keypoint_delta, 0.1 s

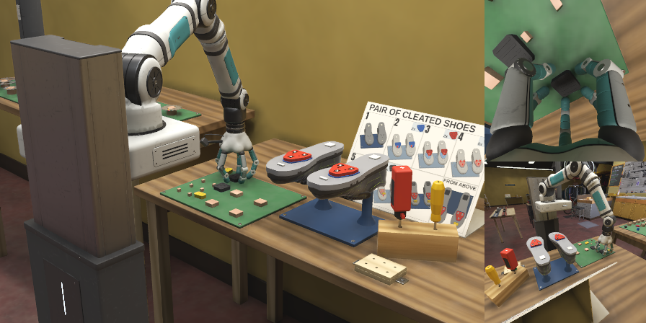R -31 794 2012, 0 100 0, 73 0 68, 60, tips 0 -38 147, 36 -12 147, 22 30 147, -22 31 147, -36 -12 147. Base. Camera 809, -1 35 94, 100 2 0

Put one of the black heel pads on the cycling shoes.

R500501500511499510489499490t500509500i491503500m495493500r505493500l509504500
